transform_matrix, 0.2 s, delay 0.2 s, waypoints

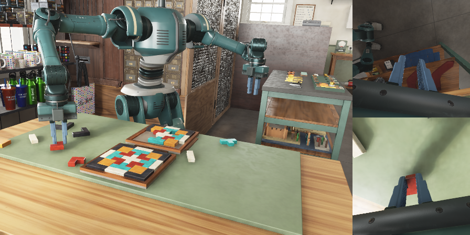R 307 -604 41, 1 0 -100, 30 95 0, 19. L 433 238 144, 0 1 -100, 100 0 0, 24. Base. Camera 1212 -902 403, -72 63 -29, 65 76 5
right matrix: -0.955 0.297 0.010 0.307 0.297 0.955 0.001 -0.604 -0.009 0.004 -1.000 0.041; gripper: 0.019
left matrix: -0.002 1.000 0.003 0.433 1.000 0.002 0.007 0.238 0.007 0.003 -1.000 0.144; gripper: 0.024
base: 0.000 0.000 0.000

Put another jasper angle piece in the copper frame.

right matrix: -0.990 0.139 0.014 0.326 0.139 0.990 0.001 -0.543 -0.014 0.003 -1.000 0.072; gripper: 0.016
left matrix: 0.002 1.000 0.006 0.433 1.000 -0.002 0.013 0.239 0.013 0.006 -1.000 0.144
